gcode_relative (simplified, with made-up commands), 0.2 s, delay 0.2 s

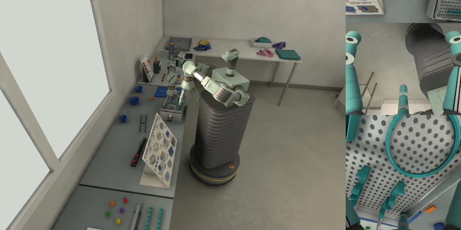R 437 -210 105, 0 1 -100, 84 -55 -1, 142, tips 0 -102 130, 95 55 130, -94 54 132. L 442 91 343, 0 0 -100, 0 -100 0, 142, tips 0 82 147, 71 -41 147, -71 -41 147. Base. Camera 995 1155 1143, -30 -72 -63, -93 37 2

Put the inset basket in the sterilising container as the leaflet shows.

G4 P0
